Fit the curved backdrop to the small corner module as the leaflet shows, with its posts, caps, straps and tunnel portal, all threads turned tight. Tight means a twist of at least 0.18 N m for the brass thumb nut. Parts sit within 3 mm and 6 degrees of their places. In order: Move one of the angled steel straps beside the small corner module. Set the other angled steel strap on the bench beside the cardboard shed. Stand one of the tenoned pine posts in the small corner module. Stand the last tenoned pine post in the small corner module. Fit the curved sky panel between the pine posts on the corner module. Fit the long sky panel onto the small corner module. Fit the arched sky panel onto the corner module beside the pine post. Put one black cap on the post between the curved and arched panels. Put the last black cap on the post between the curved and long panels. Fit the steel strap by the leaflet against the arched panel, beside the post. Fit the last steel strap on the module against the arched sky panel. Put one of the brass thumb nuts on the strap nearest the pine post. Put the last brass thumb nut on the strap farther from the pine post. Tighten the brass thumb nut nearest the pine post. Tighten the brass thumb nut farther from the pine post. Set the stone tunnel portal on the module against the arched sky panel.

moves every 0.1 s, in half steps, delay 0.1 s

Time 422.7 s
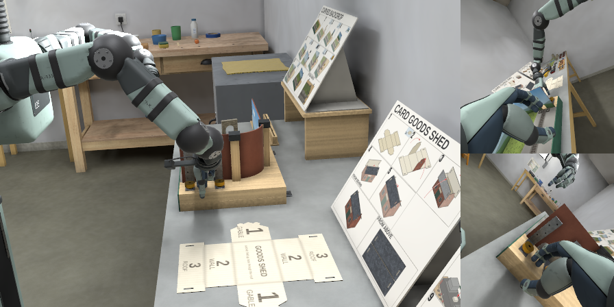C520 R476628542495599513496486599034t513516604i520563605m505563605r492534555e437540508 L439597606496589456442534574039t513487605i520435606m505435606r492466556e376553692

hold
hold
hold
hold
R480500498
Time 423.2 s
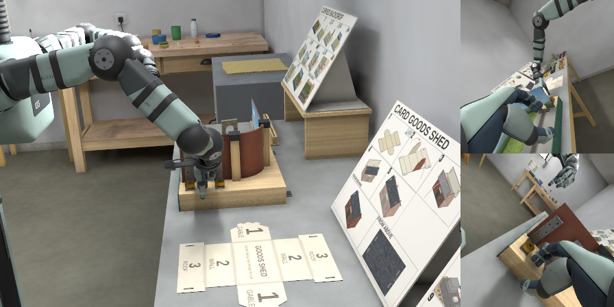C520 R476629541495599513496486599034t513516604i520563605m505563605r492533555e437541508 L439597606496589455442534574039t513487605i520435606m505435606r492466556e376553692

R460500497
R449498497
R444498499
R444500501i502505501
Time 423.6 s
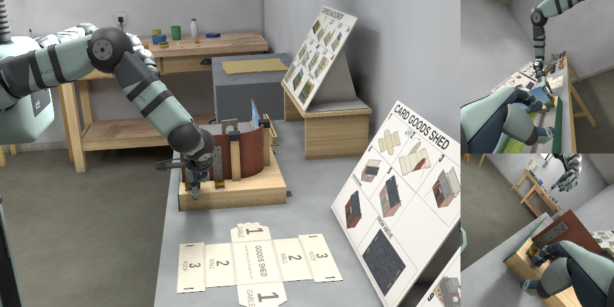C520 R469628540496599514497486599032t513516604i519559605m504561605r492533555e436534511 L439598605495589456442534574039t513487605i520435606m505435606r492466556e376553692

R448502500m501505501
R495504483m501508502
R547502468m501503501
R570502493
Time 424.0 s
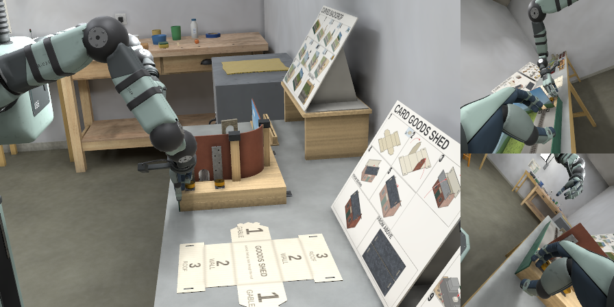C520 R465629538495599514496486599035t513516604i520563605m505563605r492533555e436535508 L438597606496589455442534574039t513487605i520435606m505435606r492466556e376553692

R563500526m500499500
R518498527
R470496510
R448496500
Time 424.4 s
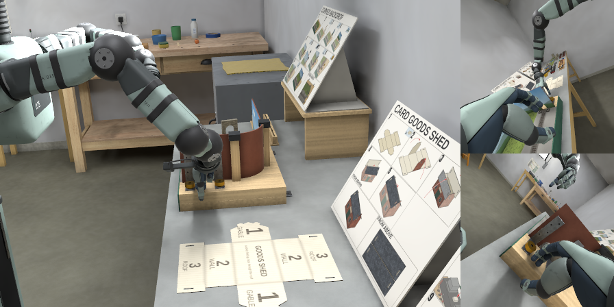C520 R474629541495599513496486599034t513516604i520563605m505563605r492534555e437538509 L439598605495589456442534574039t513487605i520435606m505435606r492466556e376553692

R443498498
R444500499i501506501
R450504499m502505501
R493504483i499500500m502508502
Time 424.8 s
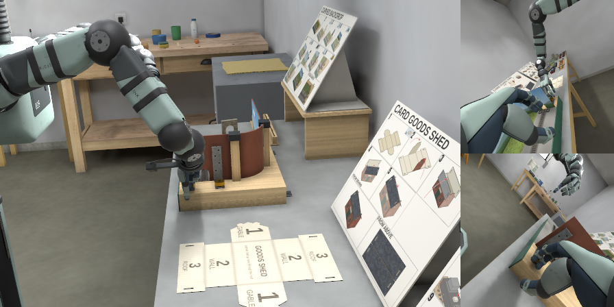C520 R464628540495599514497486599032t513516604i520563605m504558604r492533555e435532512 L439597605496590456442534574039t513487605i520435606m505435606r492466556e376553692

R545500468i500499500m501503501
R567500494
R563502526m500499500
R520500527
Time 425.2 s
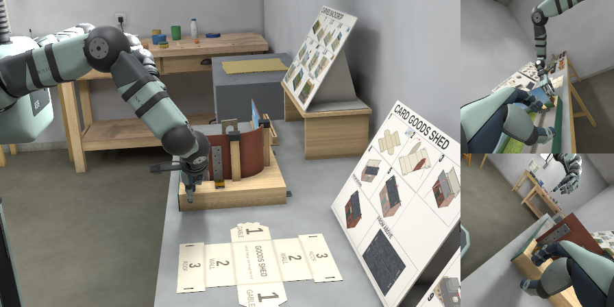C520 R473629539495599514496486599035t513516604i520562605m506564606r492534555e437540508 L439597605496589456442534574039t513487605i520435606m505435606r492466556e376553692

R471496510
R448496500
R443498498
R444500499i502506501
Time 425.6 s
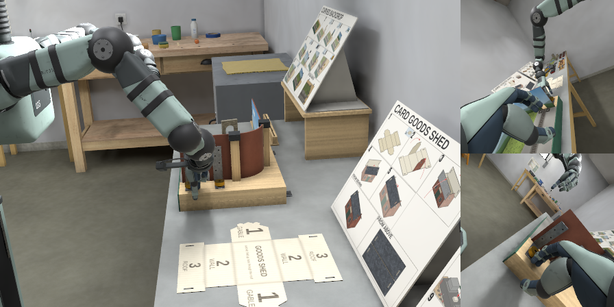C520 R470628541496599514497486599032t513516604i519558605m504562605r492533555e436534511 L439598606495589456442534574039t513487605i520435606m505435606r492466556e376553692

R443504498i501505500
R484506483i500501500m503506502
R538498467m502505501
R540482481498506501500m500501500
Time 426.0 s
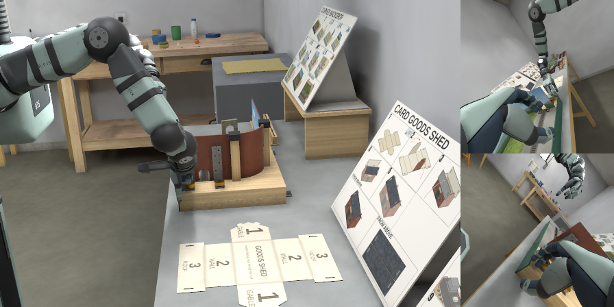C520 R465629538495599514496486599034t513516604i520563605m505562605r492533555e436535509 L438597606496589455442534574039t513487605i520435606m505435606r492466556e376553692

R513472512498516501500
R498476538497522499500
R492486549496528500500
R493494551496530500500
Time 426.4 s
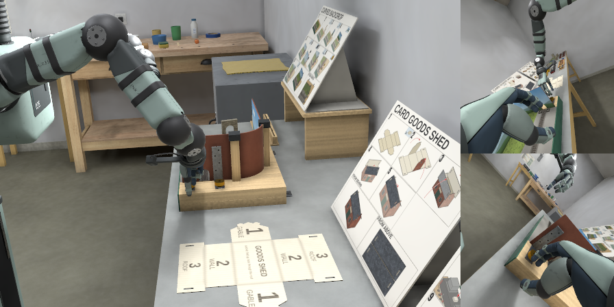C520 R469624542497599513509488599034t513516604i520563605m505563605r492534555e433527514 L439598605495589456442534574039t513487605i520435606m505435606r492466556e376553692

R495500545496526500500
R498510527498518501500
R497520510
R496518502500502500500
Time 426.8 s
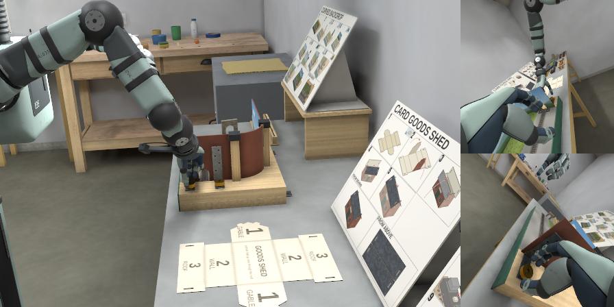C520 R468625550498599511526490596034t513516604i520563605m505563605r492533555e432526520 L439597606496589455442534574039t513487605i520435606m505435606r492466556e376553692

R497510499500502500500
R498504501
R498502501
R497500499
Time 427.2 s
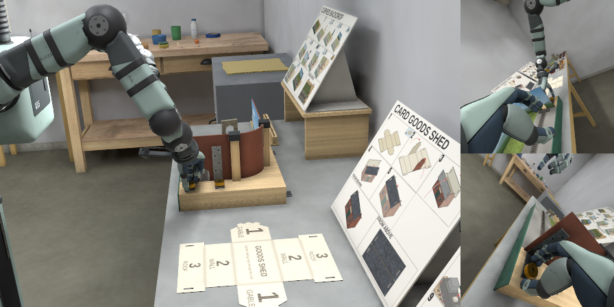C520 R468628551498599511527490596034t513516604i520562605m505563605r492533555e433527520 L439597606496589455442534574039t513487605i520435606m505435606r492466556e376553692

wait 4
R497498499i500501500
hold
hold
Rt500503500i500496500m500496500
R497496499t500504500i500495500m500495500
Rt500504500i500495500m500495500
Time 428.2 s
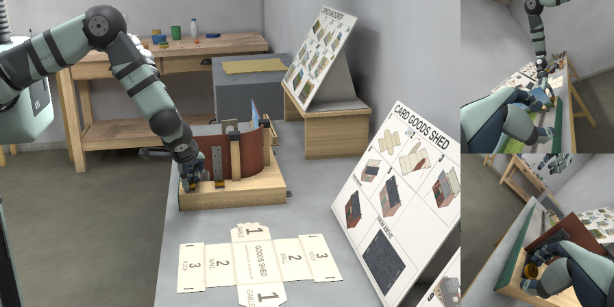C520 R468628551498599511527490596032t513517604i520561605m505561605r492534555e433527520 L439597606495589455442534574039t513487605i520435606m505435606r492466556e376553692

R497498499t500504500i500495500m500495500
Rt500503500i500495500m500495500
Rt500499500i500495500m500495500
Ri500494500m500495500
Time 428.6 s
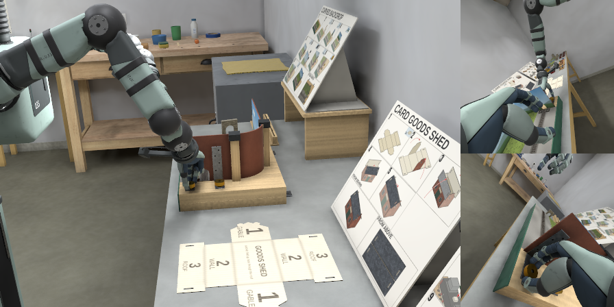C520 R468628551498599511527490596023t513520604i520555606m505555605r492533555e433527520 L439597606496589455442534574039t513487605i520435606m505435606r492466556e376553692

Rt500501500i500499500m500499500
Rt501512498i499494498m500495498r500500499
Rt502523493i498490496m499491495r500500498
Rt503529490i498486495m499488494
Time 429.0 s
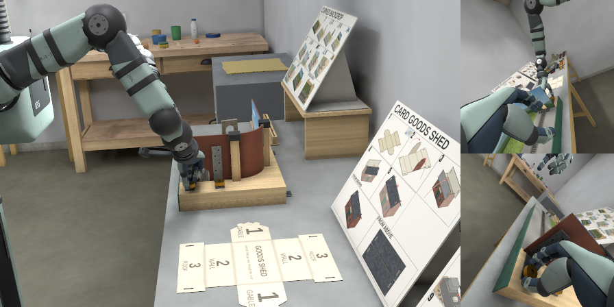C520 R468628551498599511527490596019t513521604i520552605m505553605r492534554e433527520 L439598606496589455442534574039t513487605i520435606m505435606r492466556e376553692

R497500499499502498500t503527490i498487495r500500497
R497498499499516498500t503527490i498485494m500487494e496496512
R499498498500530500500r500500498
R499500498502538499500m500486494r500500498
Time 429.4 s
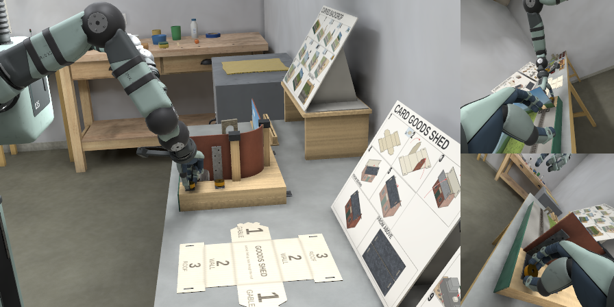C520 R468628551499599510538491592017t510522604i521551605m505553605r492534552e431525522 L439598606495589455442534574039t513487605i520435606m505435606r492466556e376553692

R497500497502536499500t506527490r500500498
R498498496500522500500
Rt510527490m499485493r500500498
hold
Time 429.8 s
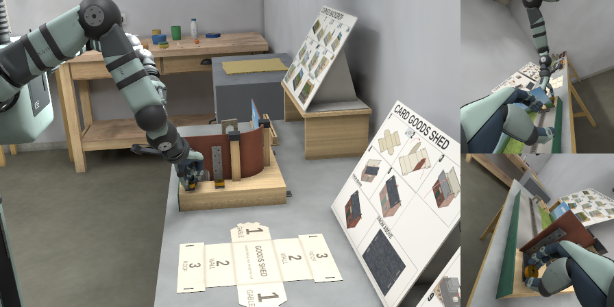C520 R468628551501599511553490584017t508523604i522550605m505554606r492534550e430523523 L439597606496589455442534574039t513487605i520435606m505435606r492466556e376553692

hold
R500500496500518500500t511527489r500501499
R502500495500534500500
R500500496502536499500
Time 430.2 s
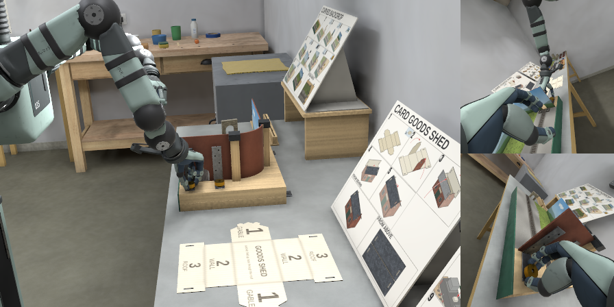C520 R468628550503599510563490577016t509523604i522552605m504552605r492534548e429521525 L439597606495589455442534574039t513487605i520435606m505435606r492466556e376553692

R497500499502532499500t511526490i495484494m500488494r500501499
R497500499500520500500
hold
R497500499
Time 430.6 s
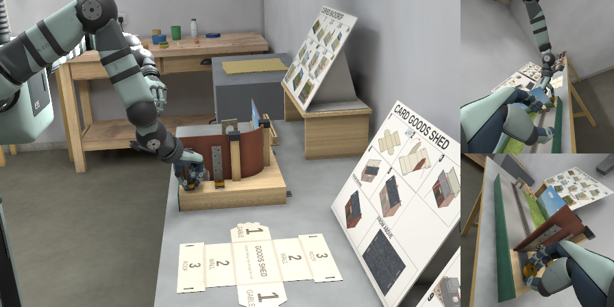C520 R468628550504599510574490567017t512523604i522552605m504552605r492535547e428520527 L439597606496589455442534574039t513487605i520435606m505435606r492466556e376553692

hold
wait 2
R497500499500516500500
R496498500500530500500e492490512
R496498500500534500500e493488503
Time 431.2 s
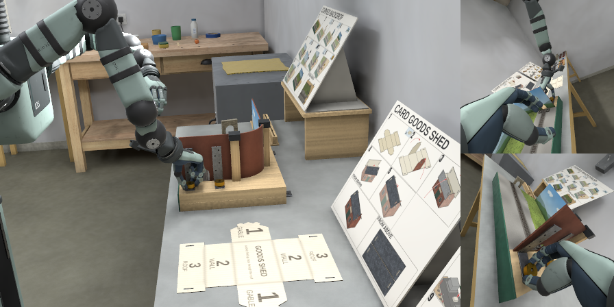C520 R468628551505599510579490561017t513523604i521552605m504552605r492535547e427518529 L439597606495589456442534574039t513487605i520435606m505435606r492466556e376553692

R497500499502532499500e494490500
R497498499502520499500
hold
hold
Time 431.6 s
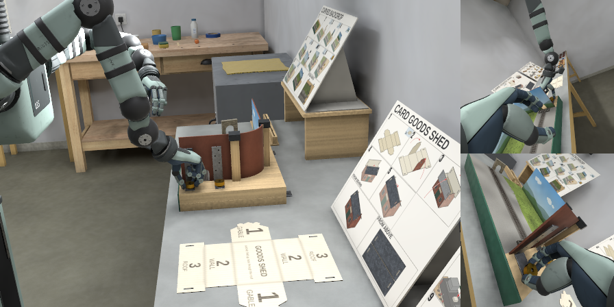C520 R468628551507599509588490546017t515523604i521552606m504552605r492535547e426517529 L439598606495589456442534574039t513487605i520435606m505435606r492466556e376553692

R496500502500514500500e498498501
R496498502500526500500e497494503
R496498502500520500500
Rt504527489i496483493m500489495r500501500
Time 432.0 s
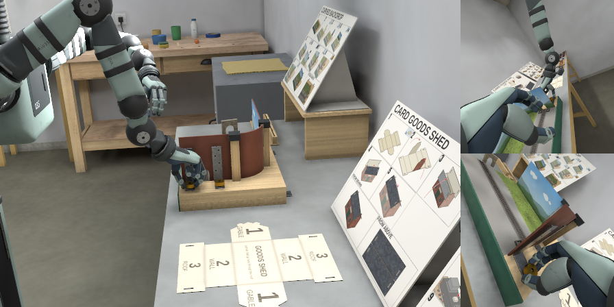C520 R468628551508599508593490536017t515522604i521552606m504552605r492535547e425516530 L439597606496589456442534574039t513487605i520435606m505435606r492466556e376553692

hold
hold
R496498502502504499500
R496500502502508499500
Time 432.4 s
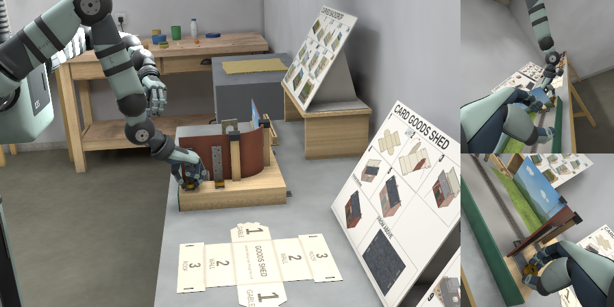C520 R468628551508599508594490534017t514523604i520552606m504552605r492536547e425516530 L439598606495589455442534574039t513487605i520435606m505435606r492466556e376553692

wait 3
Rt502514496i498491497m501494497
Rt501500500i500500501m500499500
Rt500499500i500501500m500501500
hold
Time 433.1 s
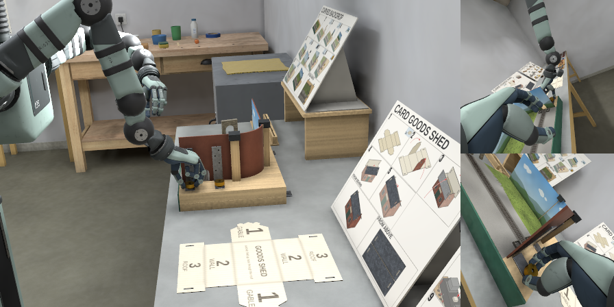C520 R468628551508599508595489531020t513521604i520553606m504553605r492536547e425516531 L439597606496589456442534574039t513487605i520435606m505435606r492466556e376553692

R497500499t501500500i500501499m500501500
Rt501500500
Rt501496500i500506500m500505500
Rt500493500i500509500m500509500r500499504
Rm501509499
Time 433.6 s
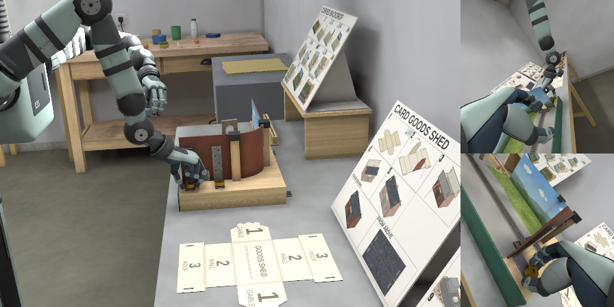C520 R468628551508599508595490531026t513519604i520557606m504557605r492536547e425516531 L439597606496589455442534574039t513487605i520435606m505435606r492466556e376553692

Rt499498500i500504500m501505500r500499504
Rm501501500r500499504
Rt500502500r500499504
hold
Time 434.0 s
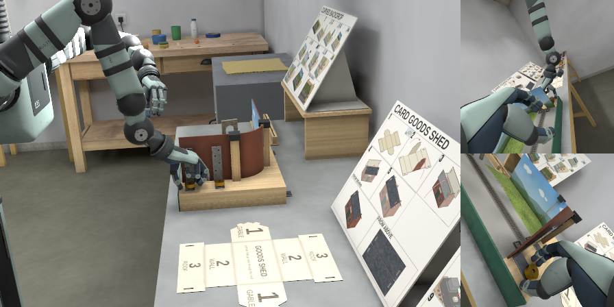C520 R468628551508599508595490531036t513515604i520563606m505563605r492535553e425516531 L439597606496589455442534574039t513487605i520435606m505435606r492466556e376553692

hold
Rr500500501
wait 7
R498498496500472500500
R498498496500444500500
